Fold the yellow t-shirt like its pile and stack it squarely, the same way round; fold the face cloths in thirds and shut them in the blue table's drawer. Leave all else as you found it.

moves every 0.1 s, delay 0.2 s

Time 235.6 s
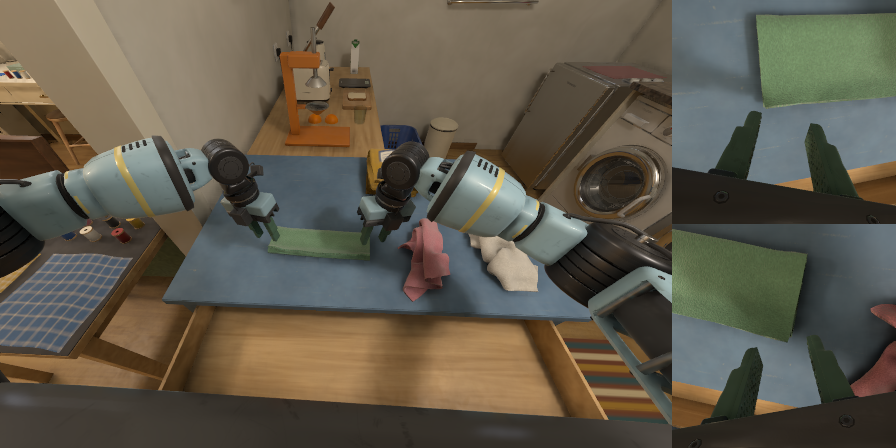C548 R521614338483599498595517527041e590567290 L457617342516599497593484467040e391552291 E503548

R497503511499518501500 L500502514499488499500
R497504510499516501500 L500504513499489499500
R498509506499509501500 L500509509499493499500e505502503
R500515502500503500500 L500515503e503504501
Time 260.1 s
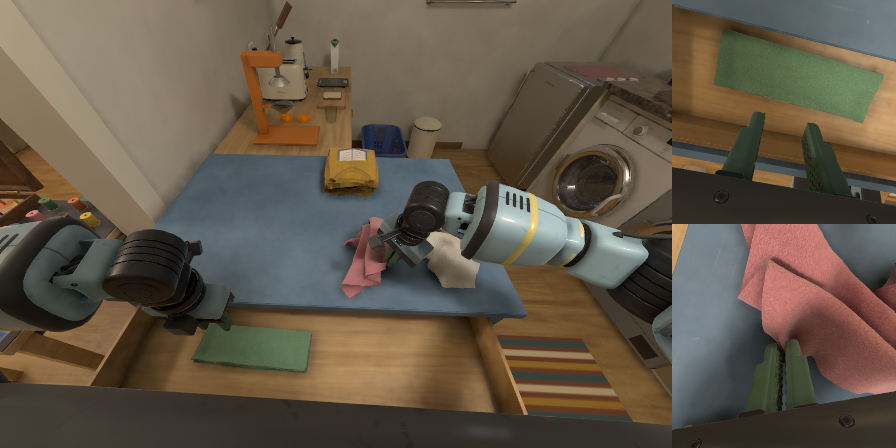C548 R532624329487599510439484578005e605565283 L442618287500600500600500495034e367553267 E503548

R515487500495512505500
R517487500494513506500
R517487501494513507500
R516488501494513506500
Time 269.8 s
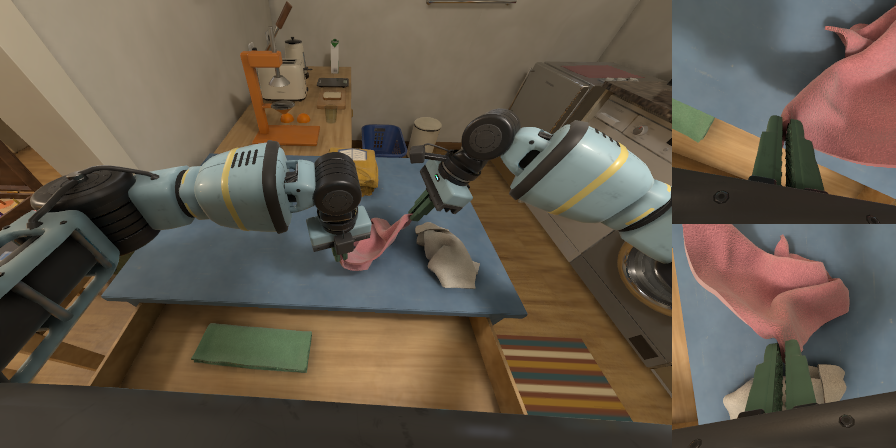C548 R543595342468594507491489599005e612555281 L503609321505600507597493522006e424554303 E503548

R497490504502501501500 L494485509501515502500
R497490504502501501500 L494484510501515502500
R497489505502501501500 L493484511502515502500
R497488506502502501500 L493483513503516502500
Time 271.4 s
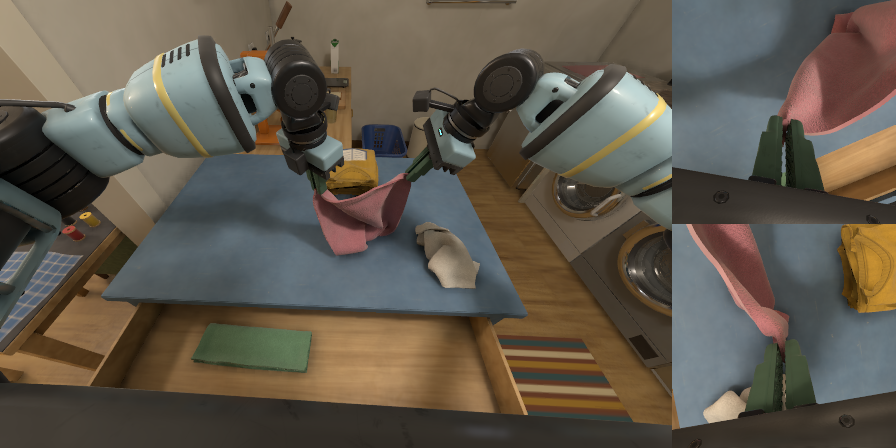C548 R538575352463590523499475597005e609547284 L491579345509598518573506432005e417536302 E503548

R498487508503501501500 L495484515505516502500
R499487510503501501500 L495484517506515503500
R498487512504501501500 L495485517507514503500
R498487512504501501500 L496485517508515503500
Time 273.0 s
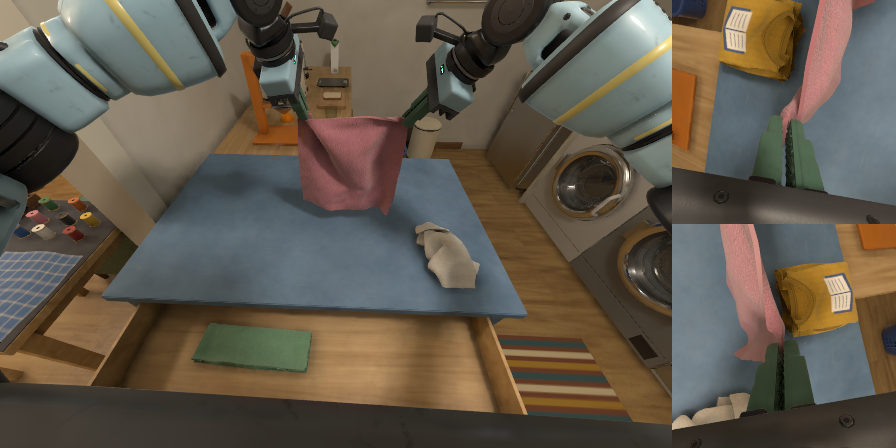C548 R534553369460582540505458591003e599538289 L484553372519589541496542409005e417525300 E503548

hold
hold
hold
hold
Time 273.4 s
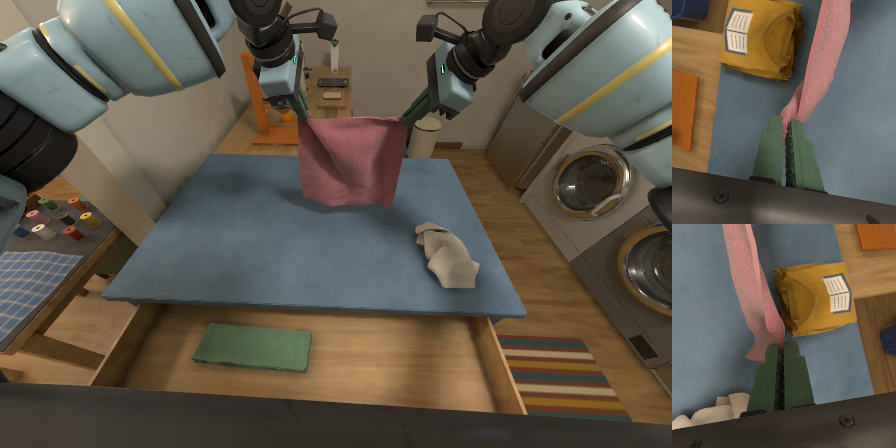C548 R535553369460582541505458590003e600538289 L484553372520589541495543410005e417525300 E503548

hold
hold
hold
hold
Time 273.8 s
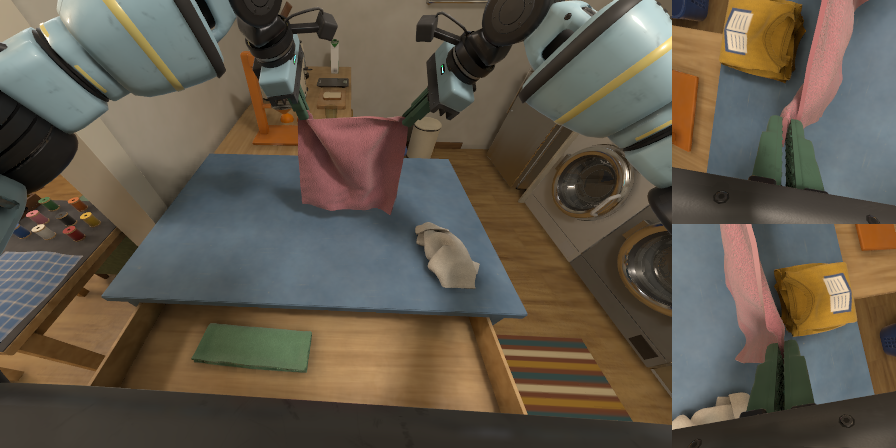C548 R535553369460582541505458590003e600538289 L484553372520589541495543410005e417525300 E503548

hold
hold
hold
hold
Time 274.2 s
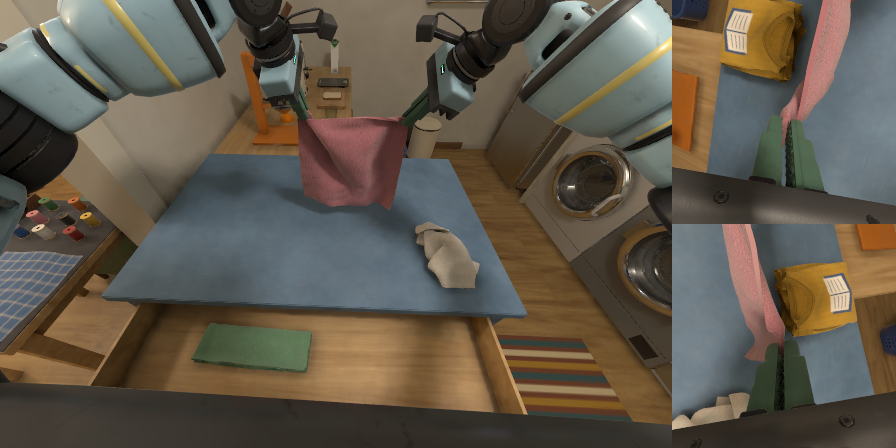C548 R535553369460582541505458590003e600538289 L484553372520589541495543410005e417525300 E503548

hold
hold
hold
hold
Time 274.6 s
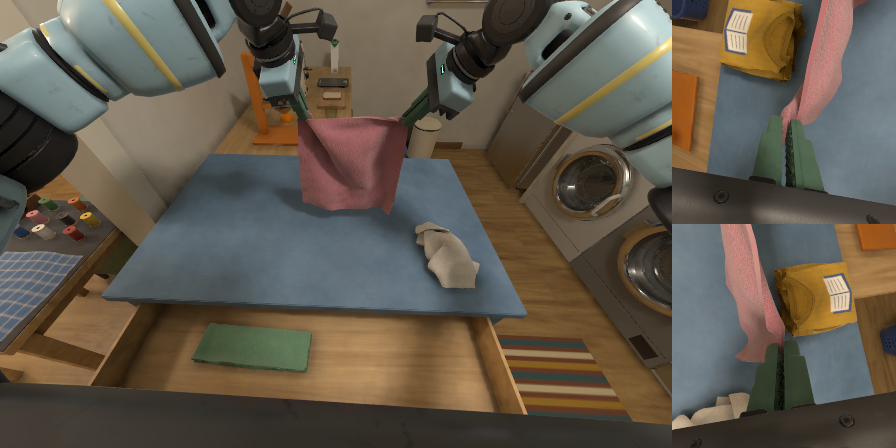C548 R535553369460582541505458590003e600538289 L484553372520589541495543410005e417525300 E503548

hold
hold
hold
hold
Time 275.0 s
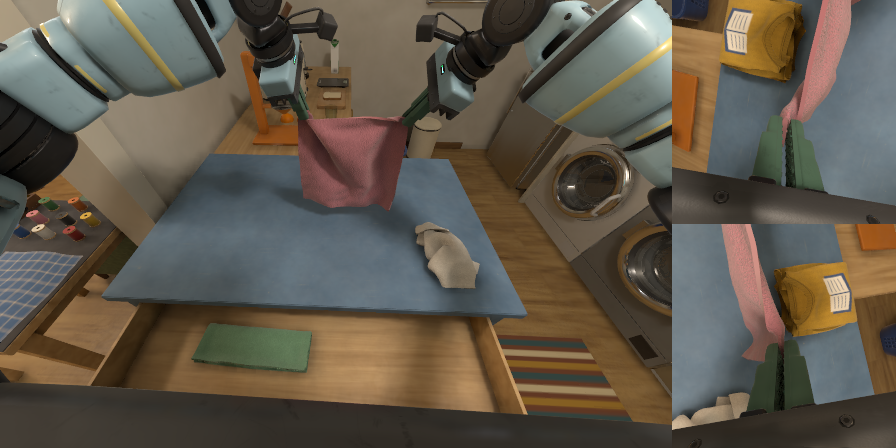C548 R535553369460582541505458590003e600538289 L484553372520589541495543410005e417525300 E503548

hold
hold
hold
hold
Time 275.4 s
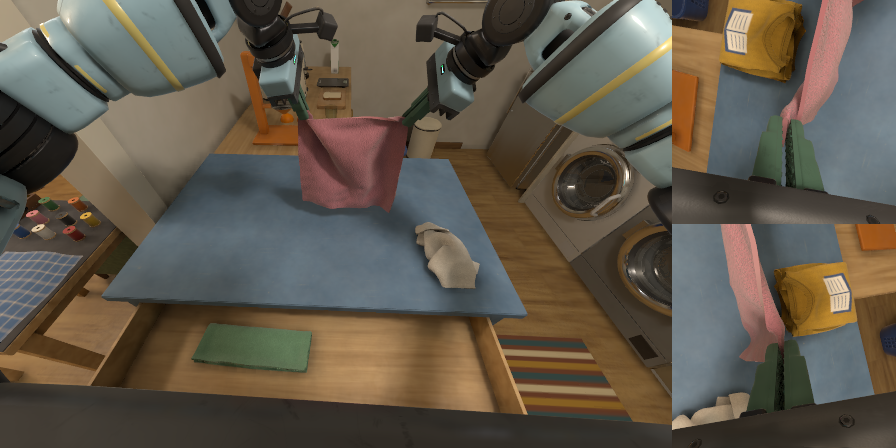C548 R535553369460582541505458590003e600538289 L484553372520589541495543410005e417525300 E503548

hold
hold
hold
hold
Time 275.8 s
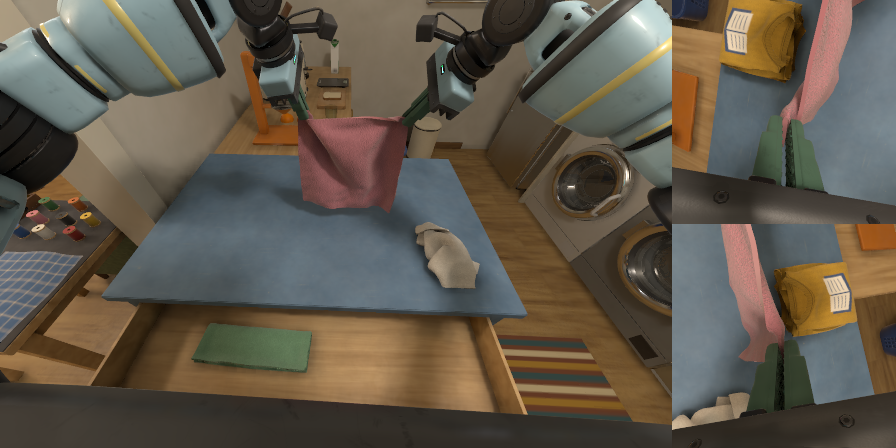C548 R535553369460582541505458590003e600538289 L484553372520589541495543410005e417525300 E503548

hold
L498500501
L495500503499500499500
L493500503
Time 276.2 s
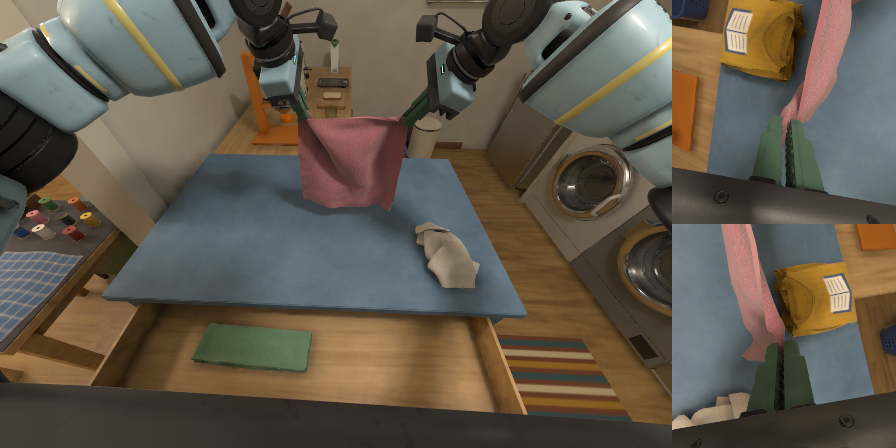C548 R535553369460582541505458590003e600538289 L484553372520589541495543410005e417525300 E503548

L494500503500501499500
L494500503
L493500503500500499500
L493500503500500499500
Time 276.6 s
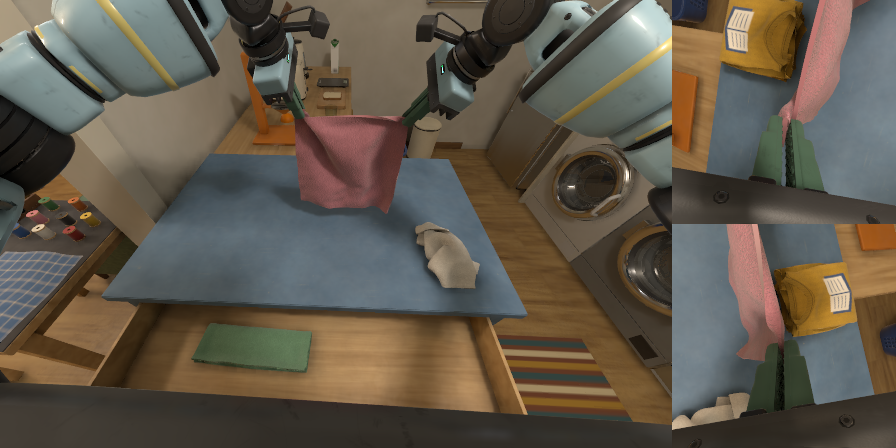C548 R535553369460582541505458590003e600538289 L481553373521589540495542409005e415526300 E503548

L494500503500501499500
hold
L499499501
hold
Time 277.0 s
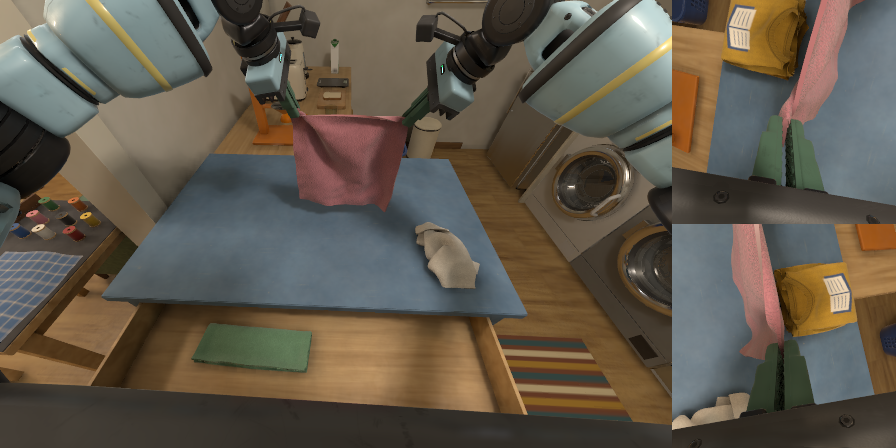C548 R535553369460582541505458590003e600538289 L478553375523589540495542409005e414527300 E503548

hold
hold
hold
R500500500
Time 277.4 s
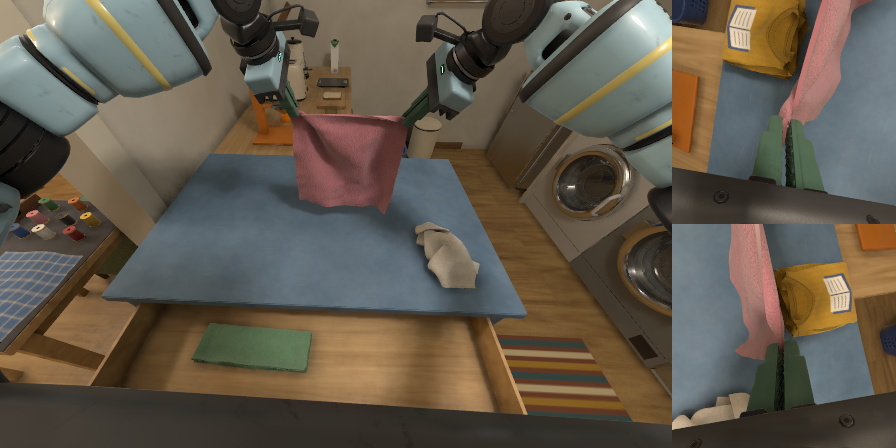C548 R535553369460582541505458590003e600538289 L478553375523589540495542409005e414527300 E503548

hold
hold
hold
hold
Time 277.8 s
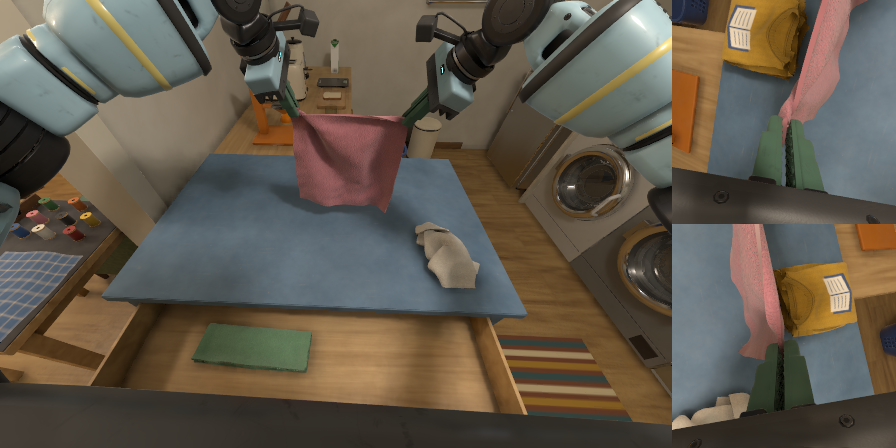C548 R535553369460582541505458590003e600538289 L478553375523589540495542409005e414527300 E503548

hold
hold
hold
hold
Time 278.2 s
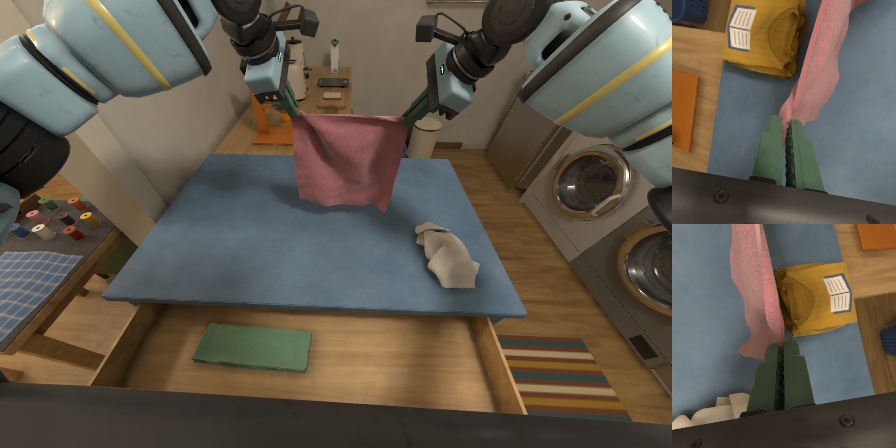C548 R535553369460582541505458590003e600538289 L478553375523589540495542409005e414527300 E503548

hold
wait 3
R502500507 L499501506501500500500
R504500514501500500500 L498501511
R505499517502500500500 L497501514501500500500
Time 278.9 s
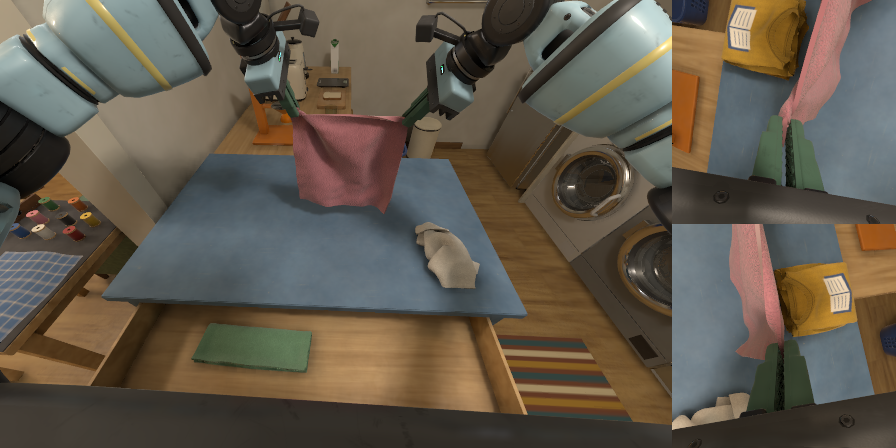C548 R535553369460582541505458590003e600538289 L478553375523589540495542409005e414527300 E503548

R505499517 L496500514502500500500
R505499517502501500500 L497500513502499500500
R504500515503501500500 L497502512502499500500
R503506507e501500500 L498508505502500500500
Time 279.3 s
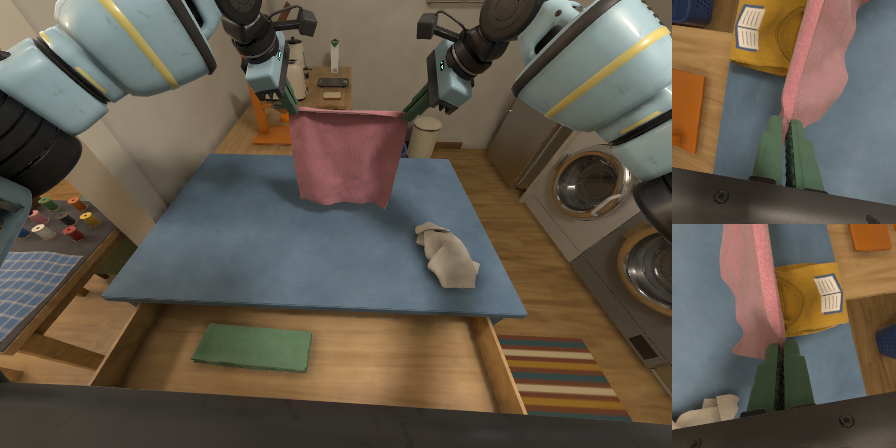C548 R536553376459581541504456590003e595537291 L477554380523588542495544410005e416527301 E503548

R502514499502500499500 L498514498502500500500
R502517495503500499500 L498517495503500500500
R501517493 L498516494e486506497
R501516489502500500500 L498517489501499500500
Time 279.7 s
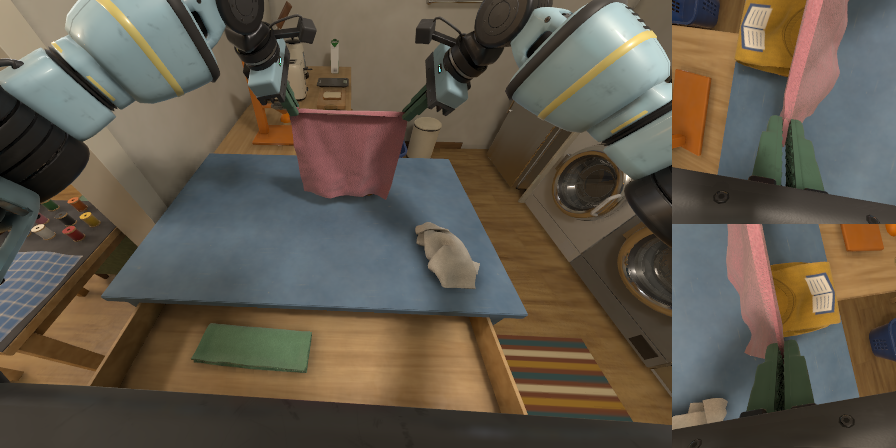C548 R537555379460580544504453588003e595538291 L477557382523587544495546411005e416529301 E503548

R501515485 L498515485501499500500
R501516482501500500500 L497515483501500501500
R500513482 L497514482501500500500
R499513480501500500500 L498514480501500500495
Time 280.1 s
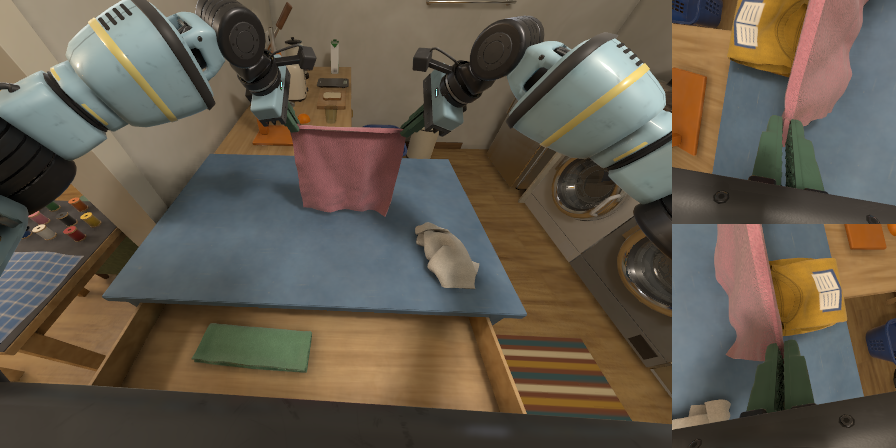C548 R537563375460579547504451587003e601543289 L477564378524585547496549413005e409533300 E503548

R498511478 L499512478
R499511476 L499511477
R499510477 L499511477
R498511477 L499511477
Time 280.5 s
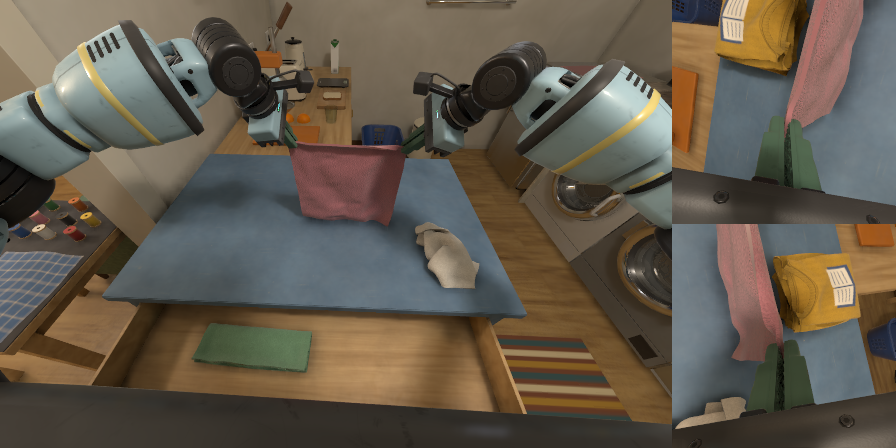C548 R537568367460578548505450586003e608547284 L476569370523584548496551414003e402536297 E503548

R498511477 L499512477499500500500e488502494
R499515476499500500500e513502490 L498516476498500500500
R499519475498500500500e512504490 L499519475498500500500
R498520474497500500500 L499521474498500500500
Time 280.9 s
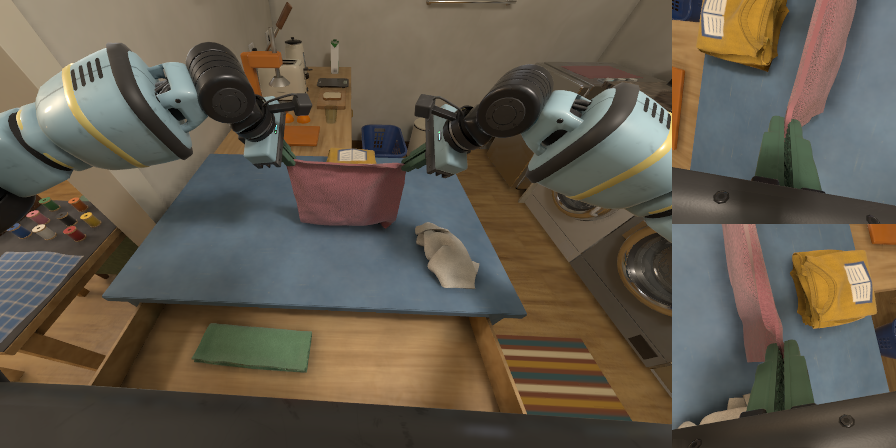C548 R536573356460578548505450586003e614550280 L475574359523585548496550414003e396538294 E503548

R498521474497500500500 L499521474497500500500
R499521474498500500500 L498522474497500501500
R499522473497500500500 L498523474497500501500
R499525474495500500500 L499525474495500500500
